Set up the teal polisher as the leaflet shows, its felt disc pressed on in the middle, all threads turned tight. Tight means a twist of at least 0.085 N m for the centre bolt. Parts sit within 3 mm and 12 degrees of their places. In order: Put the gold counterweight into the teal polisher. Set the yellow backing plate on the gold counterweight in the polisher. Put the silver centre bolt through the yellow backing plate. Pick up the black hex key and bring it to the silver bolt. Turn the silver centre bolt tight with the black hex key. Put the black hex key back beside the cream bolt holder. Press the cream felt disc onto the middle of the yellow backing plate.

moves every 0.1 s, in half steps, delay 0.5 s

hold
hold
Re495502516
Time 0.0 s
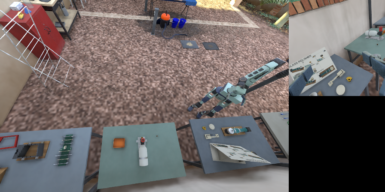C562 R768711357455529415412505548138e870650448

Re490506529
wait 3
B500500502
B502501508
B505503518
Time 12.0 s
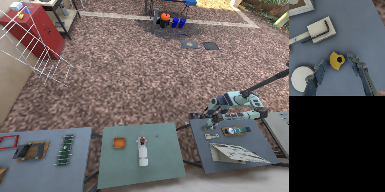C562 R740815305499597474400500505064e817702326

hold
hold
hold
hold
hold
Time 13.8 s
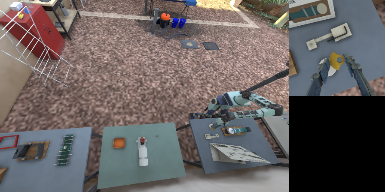C562 R758793304498596474400499503045e836683329

R611462495501492497500
R611464495
R605474495500496500500e563468565
R590490494502496499500e549482550
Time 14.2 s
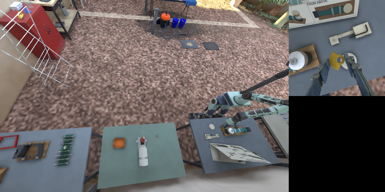C562 R783784303499597474400499498045e856669335

R560516495502496499500e524496517
R524536499e502506486
R504530500e493508481
R500510500499500498500
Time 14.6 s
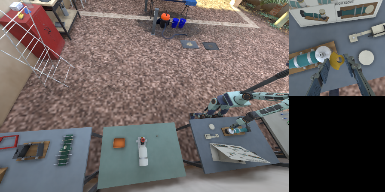C562 R807776302501597474400500494045e872659350

hold
hold
R501506484
R505512469500498500500
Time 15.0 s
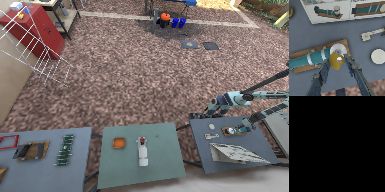C562 R820779301502597475400499491045e878657355

R504520471
R503526483500498500500
R499524494
R499518498
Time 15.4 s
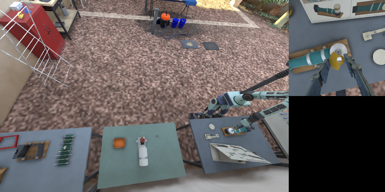C562 R820780301502597474400500491045e878657354

hold
R501502502
hold
hold
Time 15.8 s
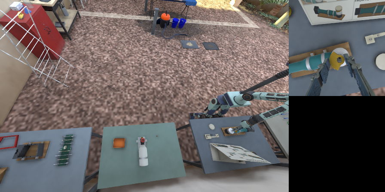C562 R821785296503597475401500490045e878661348

R500506500
R500514500
R500518500
R500516500
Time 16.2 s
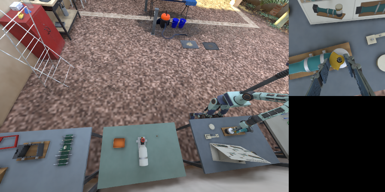C562 R821787296502597475401500490045e877662346

R501508502
hold
hold
R500500500500500500521
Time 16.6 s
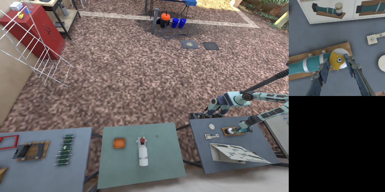C562 R821789296503597475401500490045e877662345

hold
hold
R500494500
R503462496500496500500
R510434488502490499534
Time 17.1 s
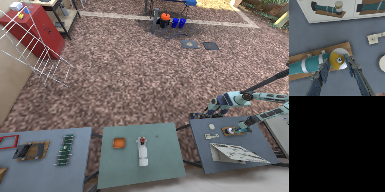C562 R821791296503597475401500490045e876663344

R534442461504476500500
R562466427507460501500e536514487
R578496408508450503500
R581516407509444505500
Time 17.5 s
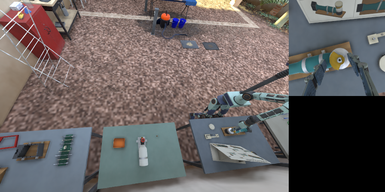C562 R821790296503597475401500490066e876663344

R581524407509440505500
R584526403507436505500
R583528406505436506500
R581526407505436506500
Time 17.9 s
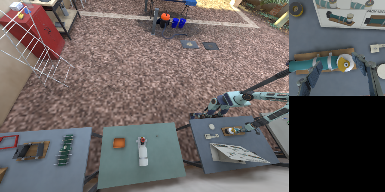C562 R829779287507597478404500472097e881661348

R579526406504436507500
R581526402504436507500e516576447
R582526404502438508500e515582448
R579528408499442507500e507586450
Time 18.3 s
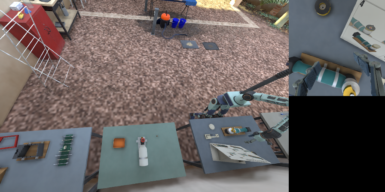C562 R847783267510599489426500433100e887672336

R574534410498448505500
R562542423498458505500
R540548449497472504500
R518550478496486502500
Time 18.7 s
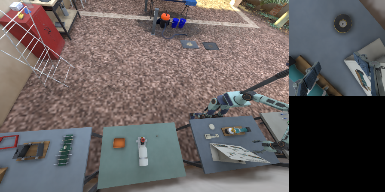C562 R865789247506600498466501406100e891687324

R503530492
R501510497497498499500
hold
hold
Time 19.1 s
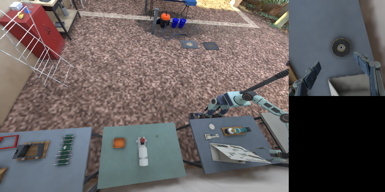C562 R881796228501600501504501400100e891708313

R501516497
R503534496
R503544496
R504544498
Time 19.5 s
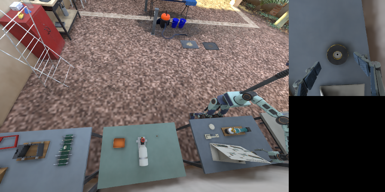C562 R883803226499600500511500401100e890714311

R500538500
R500530500
R500516500
hold
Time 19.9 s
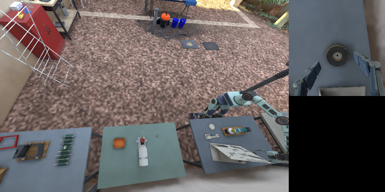C562 R884807225500600500511500401100e890716310

hold
hold
R500500500500500500466
hold
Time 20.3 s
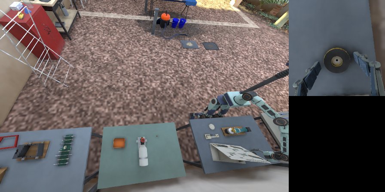C562 R884815225500600500511500401100e890721309

hold
hold
hold
hold
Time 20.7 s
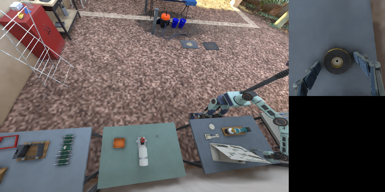C562 R884816225500600500511500401100e890721309

hold
R500500500500500500492
hold
hold
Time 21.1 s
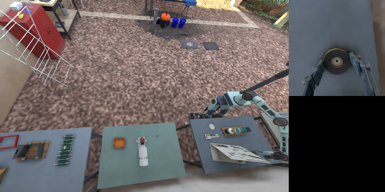C562 R884816225500600500511500401073e890721309

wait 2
R498466501500502500500
R495430504500506500500
R481408525500524500500
R462416550500544500500
R443430570500558500500e527404545
R432450584503564501500
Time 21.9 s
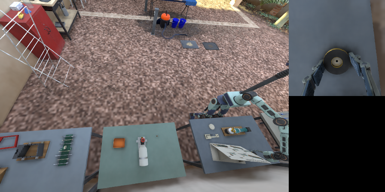C562 R884815225500600500511500401073e890721309

R427464592503570501500
R426468594503574501500
R428468593503574501500
R425468592503578501500
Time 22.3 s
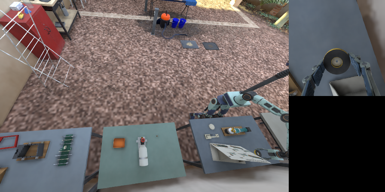C562 R878797232501600499488499401073e892705315

R426468590503578501500e507464537
R425468592504580503500
R427470592504576503500
R427470592503574501500
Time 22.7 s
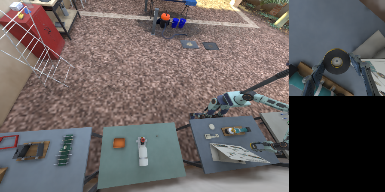C562 R862789252501600499439500421073e896688325

R425470592503570501500
R425470592503568501500
R431480585501558502500
R437494576501548502500
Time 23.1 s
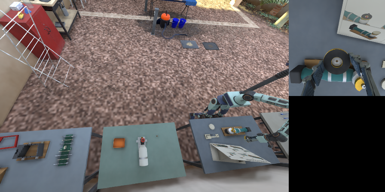C562 R846782272500600499405500469073e896678334

R458518550503532501500
R479538521503518501500
R494532505e505520478
Re506510490
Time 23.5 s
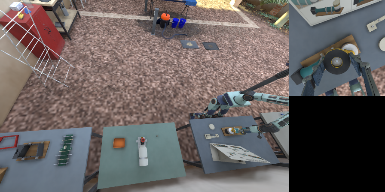C562 R830776292501600499402501520073e894671340

hold
hold
hold
hold
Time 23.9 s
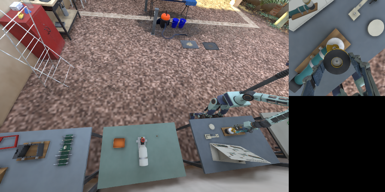C562 R822781301501600500409500541073e891671339

R493506481
R485514465
R485524465
R492530479
R496524491
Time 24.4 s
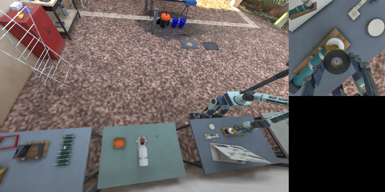C562 R822781301500600500409500540073e892673338

R497514499
R500506500
hold
hold
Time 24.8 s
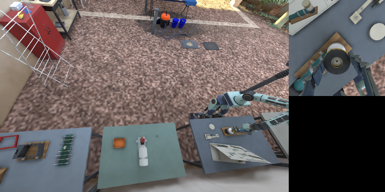C562 R820784295500600501408500540073e890676333

R501506502500458500500
R501506502500416500500
R501506502500398500500
R503506501499402498500
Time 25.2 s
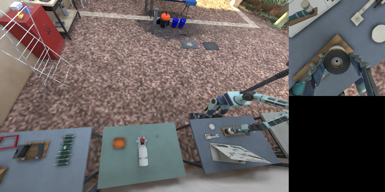C562 R819787294500600500409500540073e889678331

R503504501501440497500
R500500500500480500500
R502500499500496500500
hold
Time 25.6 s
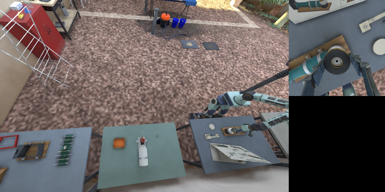C562 R819787295499600500400499502073e887675333

hold
R503504501
R503510501
hold
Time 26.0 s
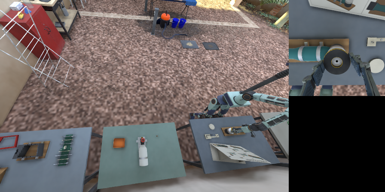C562 R819788294499600500406499466073e882671335

hold
hold
R503502501500500500523
hold
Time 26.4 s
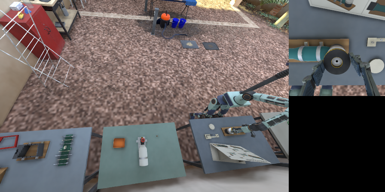C562 R819788294500600500406499466073e882671335

hold
R500494500
R497468499
R494440496500498500460
R476428492500486500460e493484517
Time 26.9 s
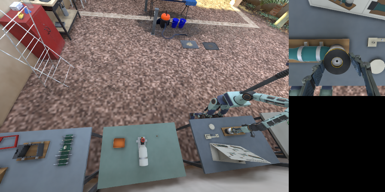C562 R820789295500600500406500465078e882671335

R449436483502472499460
R421474474502462499460
R402514468500458500500
R398542465499454498500
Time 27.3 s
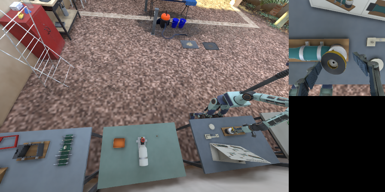C562 R819785294500600500406500465096e882670337

R406554468499452498500
R417572472498452501500
R430584476498456501500
R449590483498462501500
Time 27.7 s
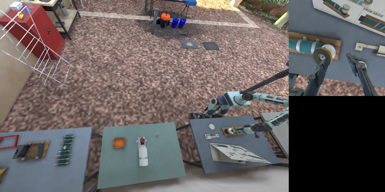C562 R807775290500600500416500445052e876669336

R463588487496468502500
R480574492496478502500
R493556499498488501500
R500530500
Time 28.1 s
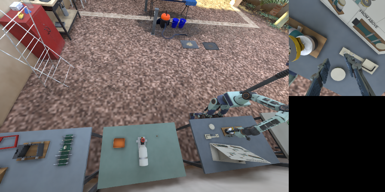C562 R788788283500600501440501420046e857680325

R500508500
hold
hold
R500518500500500500474e503514492
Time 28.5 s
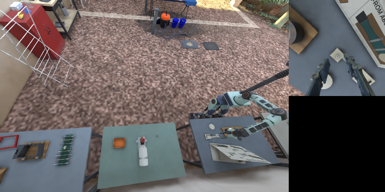C562 R781805281500600500458501409046e847690320

R497534499
R497538499
R498530501
R501518502
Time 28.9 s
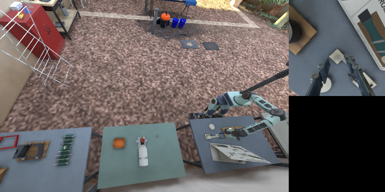C562 R781807281500600500458500409046e846692319

R502506499
hold
hold
R500494500
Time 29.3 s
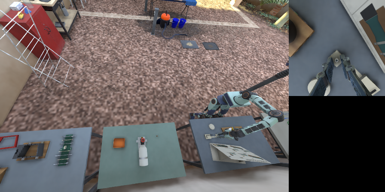C562 R780814281500600500458500409020e845696317

R500488500500500500487
R500488500
hold
hold
hold
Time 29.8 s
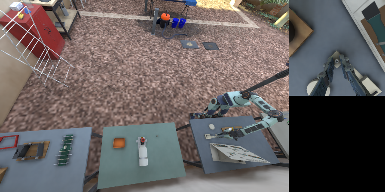C562 R780815281500600500458500409020e845697317

hold
R500500500500500500497
hold
hold
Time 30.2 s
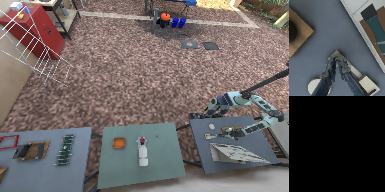C562 R780813281500600500458500409008e845695317

R502466499
R507428501500496500500
R529406510500484500500
R553404521500474500500
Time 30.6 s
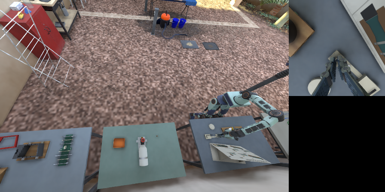C562 R780813281500600500458500409008e845695317

R577414525502468499500
R591426531502464499500
R599430534502462499500
R599432534502464499500
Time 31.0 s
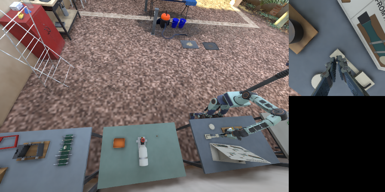C562 R782803281500600500461499408008e847691319

R594442532502468499500e552442575
R586460529502472499500
R555500517504482498500
R524534508504490498500
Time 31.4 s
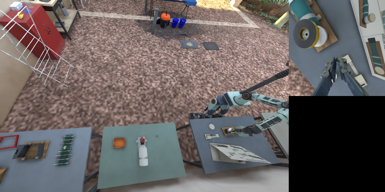C562 R799785288499600499485499401008e859673331

R504532500
hold
hold
R498502501
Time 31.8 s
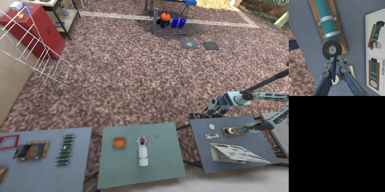C562 R818774294499600499508499400008e870659349

hold
hold
hold
R499502498
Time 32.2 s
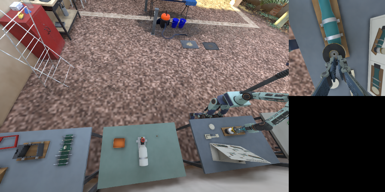C562 R820779295500600500510500401008e870660347

R498502496
R496502495
R496500495
R496500495
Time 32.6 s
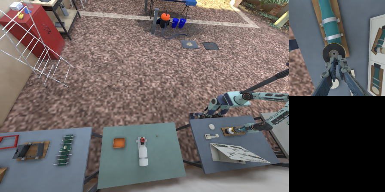C562 R819779295500600500510500401008e870660347

hold
R499500498
R499500498
hold
